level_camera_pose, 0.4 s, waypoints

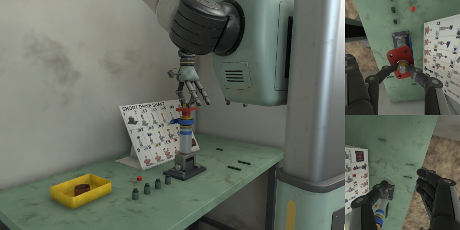R 302 144 1264, 0 100 0, 90 0 -43, 63, tips 0 -41 144, 23 40 146, 0 40 146, -23 39 147. L 56 128 1096, -1 100 1, -61 -1 79, 18, tips 0 19 145, 23 -100 131, 0 -17 146, -23 -101 130. Base. Camera 423, 0 16 99, 100 0 0
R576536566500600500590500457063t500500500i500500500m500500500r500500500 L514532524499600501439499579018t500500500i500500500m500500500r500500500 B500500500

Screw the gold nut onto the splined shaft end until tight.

R575536566499600500590501457064 L514532524499600501458499591001t500470483i500510508m500543472r500511509
